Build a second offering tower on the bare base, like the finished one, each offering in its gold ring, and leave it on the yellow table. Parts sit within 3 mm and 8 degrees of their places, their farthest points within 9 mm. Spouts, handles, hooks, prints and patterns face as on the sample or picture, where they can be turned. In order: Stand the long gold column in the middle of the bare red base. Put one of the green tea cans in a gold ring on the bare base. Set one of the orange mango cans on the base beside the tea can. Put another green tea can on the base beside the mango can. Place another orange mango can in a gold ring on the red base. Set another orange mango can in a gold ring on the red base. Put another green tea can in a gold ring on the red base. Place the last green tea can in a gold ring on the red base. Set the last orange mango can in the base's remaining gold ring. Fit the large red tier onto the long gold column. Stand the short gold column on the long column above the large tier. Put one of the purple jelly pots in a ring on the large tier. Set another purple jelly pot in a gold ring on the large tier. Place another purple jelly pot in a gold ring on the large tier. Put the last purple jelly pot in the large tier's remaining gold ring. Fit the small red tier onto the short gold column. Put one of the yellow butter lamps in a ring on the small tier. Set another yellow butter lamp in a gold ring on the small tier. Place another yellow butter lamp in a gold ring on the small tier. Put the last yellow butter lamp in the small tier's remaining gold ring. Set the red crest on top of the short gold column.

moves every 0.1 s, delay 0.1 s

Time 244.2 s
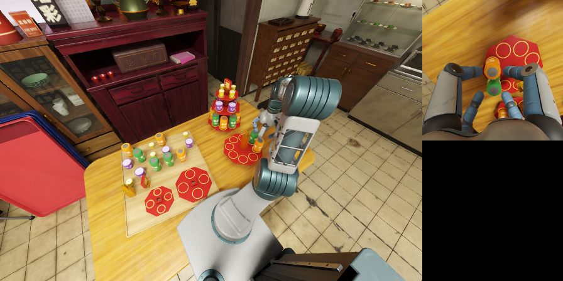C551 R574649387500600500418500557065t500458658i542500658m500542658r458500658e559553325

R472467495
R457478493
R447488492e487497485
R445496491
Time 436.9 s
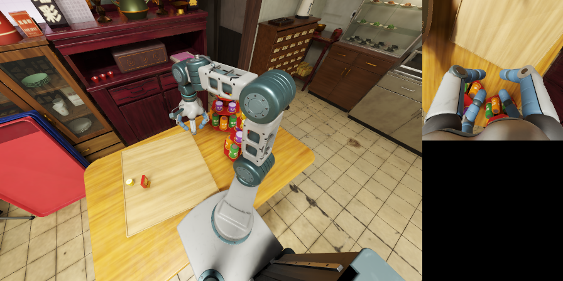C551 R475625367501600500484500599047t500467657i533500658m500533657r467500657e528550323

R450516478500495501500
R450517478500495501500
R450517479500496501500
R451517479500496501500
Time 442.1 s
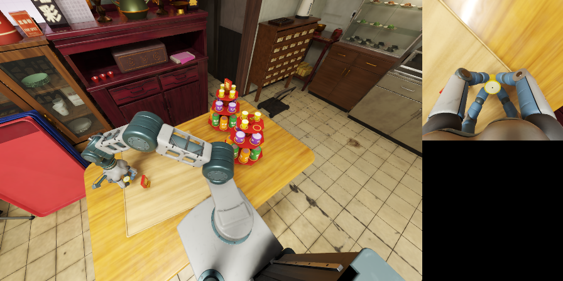C551 R389681329500600500459500591028t500477657i522500657m500524657r476500657e451582323

R522451506500506500500
R531456510500508500500e537476505
R539462512500510499500e542476505
R544466513499512499500
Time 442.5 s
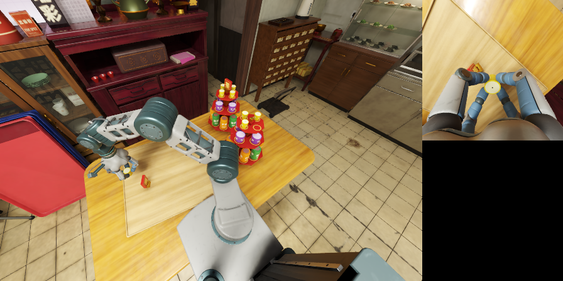C551 R401659333499600500469499595028t500477657i522500657m500524657r476500657e469568324

R546470513499515499500
R548473514500517499500
R550476515500518499500
R550478515500518499500
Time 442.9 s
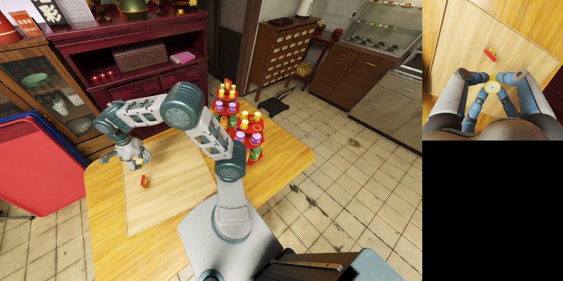C551 R419649338499600500489500599028t500477657i522500657m500524657r476500657e483560325

R551479515499518499500
R551480514499519499500
R552482515500519499500
R552483515500518499500
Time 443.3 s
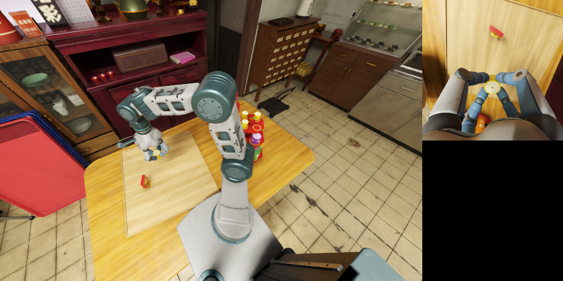C551 R440640344499600500516500599028t500477657i522500657m500524657r476500657e504553325

R552484515500518499500
R552484516500519500500
R552484516500519500500
R552484515500518499500
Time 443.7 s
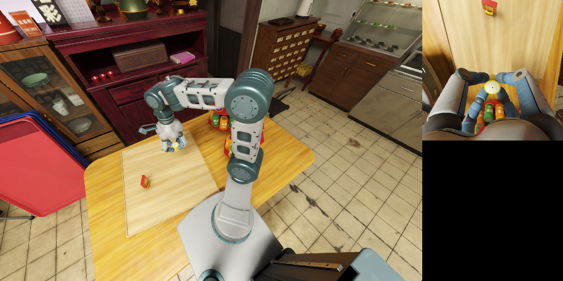C551 R462633351499600500542500591028t500477657i522500657m500524657r476500657e523550322

R552484515499518499500
R551485515499518499500
R552485515500518499500
R552485515500519499500
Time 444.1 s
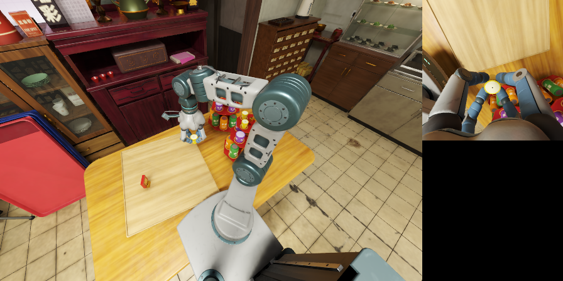C551 R484627357499600499564501577028t500477657i522500657m500524657r476500657e539549315

R552485516500519499500
R552486516500518499500e519500485
R552486516500518499500
R553487515500518500500
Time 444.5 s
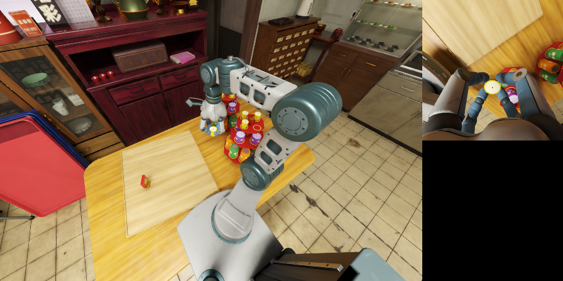C551 R506620364500600500582501557028t500477657i522500657m500524657r476500657e549549307

R552488516500518500500
R552488515500518499500
R553489515500517499500
R552491516500516499500
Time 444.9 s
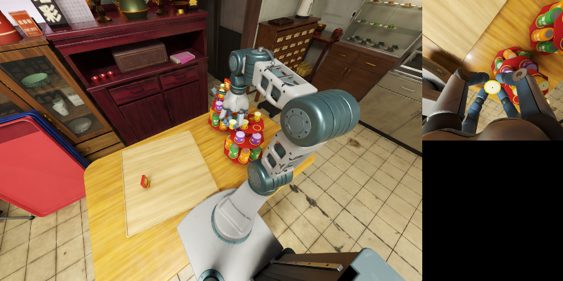C551 R528615370499600499594501533028t500477657i522500657m500524657r476500657e552549303

R553493516500514499500
R552496516501512499500
R548501514501510499500
R540508512500508499500e509501511
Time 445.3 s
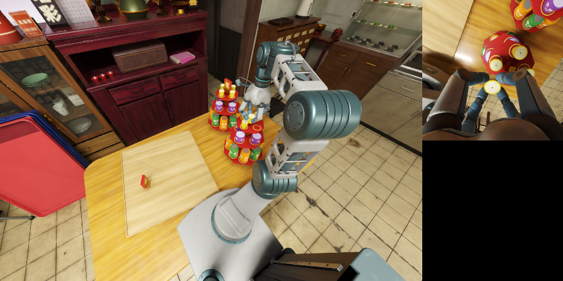C551 R550613377499600500599501514028t500477657i522500657m500524657r476500657e553549305

R526517509500505500500
R513524505501503500500
R504522502
R500516500
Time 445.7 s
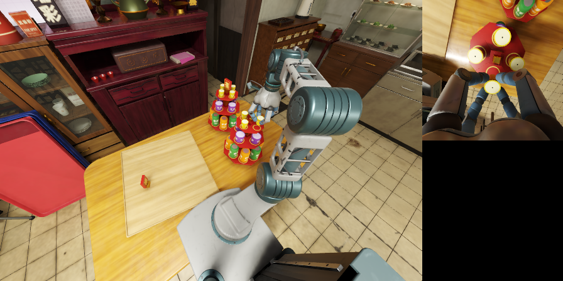C551 R560620380499600500600501507028t500477657i522500657m500524657r476500657e556549308

R499508500
hold
R499500500
Rt500506497i487500494m499490496
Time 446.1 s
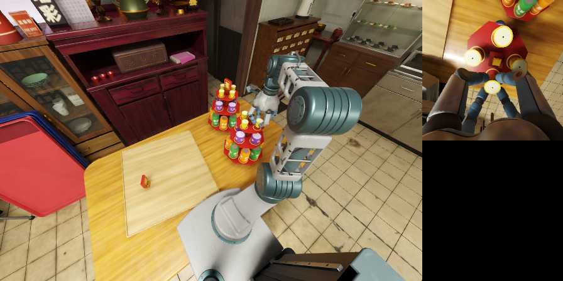C551 R560623380500600500600500507028t500477657i522500657m500524657r476500657e557549308

hold
R500502500
R500505500
R500507500
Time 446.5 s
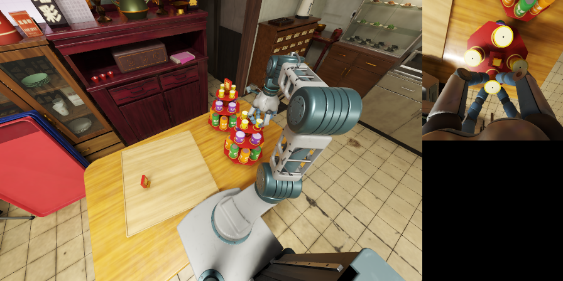C551 R560624380500600500600500507028t500477657i522500657m500524657r476500657e557549308

R500507500
R499506501
R500505500
R500503500t500503499i494500497m500495498r506500498
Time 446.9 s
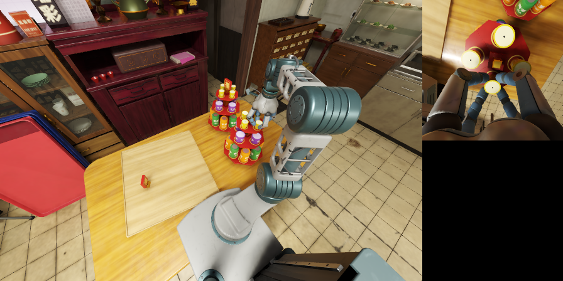C551 R560627380500600500600500507028t500477657i522500657m500524657r476500657e557550309

Rt500501500i501500500m500501500r499500500
Rt500498500i502500500m500502500r498500500
Rt500496500i504500500m500504500r496500500
Rt500495500i504500500m500504500r496500500
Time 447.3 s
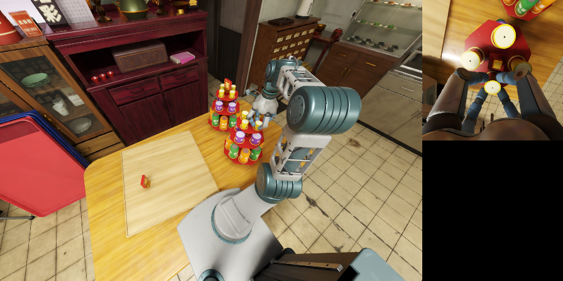C551 R560627380500600500600500507031t500476657i524500657m500526657r474500657e557550309

Ri505500500
Rt500497500i504500500
Rm500501500r499500500
Rm500501500r499500500
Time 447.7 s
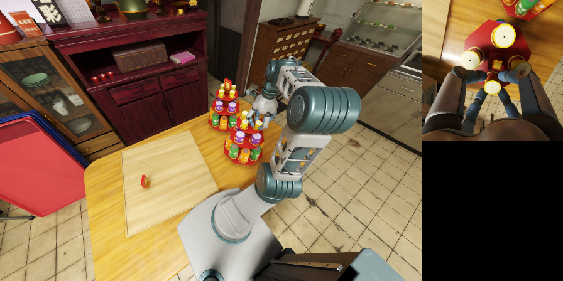C551 R560628380500600500600500507040t500470657i530500657m500529657r470500658e557550309

hold
Rt500499501
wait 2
R500496500
R500490500
R499480500
R496473499499499500500t500499500i501500500m500501500r499500500
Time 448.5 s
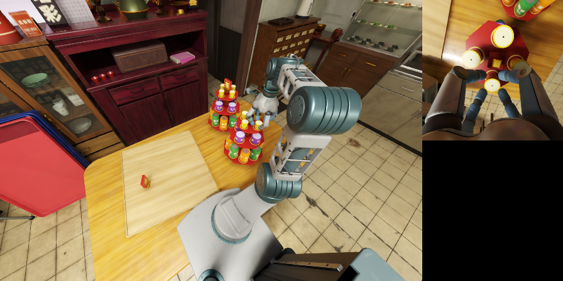C551 R560625380500600500600500507042t500469658i530500657m500530657r470500658e556550309

R488472496499498500500
R479476493500497500500i501500500m500501500
R470485489500495500500
R465495487500493500500
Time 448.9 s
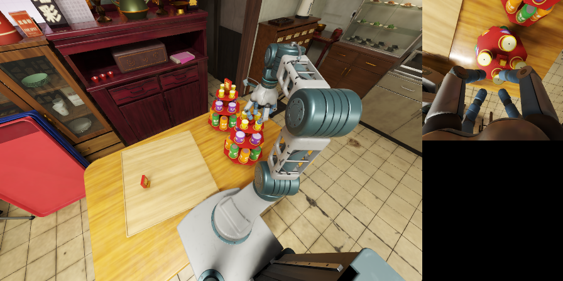C551 R554614378500600500599500510044t500468658i531500657m500531657r469500658e555549306

R463502488500490500500
R464506488499488500500
R465509488499486500500
R465510488500485500500
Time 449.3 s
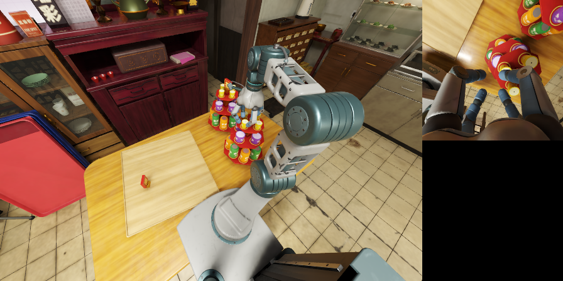C551 R539615373500600500597500525044t500468658i531500657m500531657r469500658e553549302

R465511488500483500500
R465512488500481501500
R465512488500481501500
R465511488499481501500
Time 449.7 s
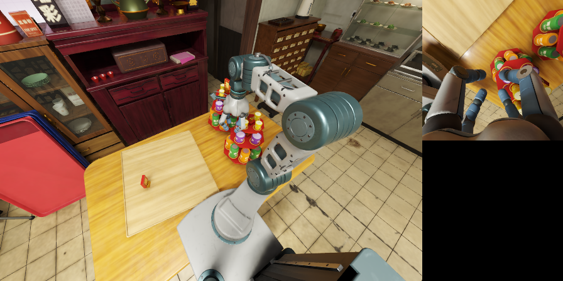C551 R524620367500600500587500549044t500468658i531500657m500531657r469500658e553549301

R464511488499480500500
R465512488500480500500
R465512488500481501500
R465512487500481501500
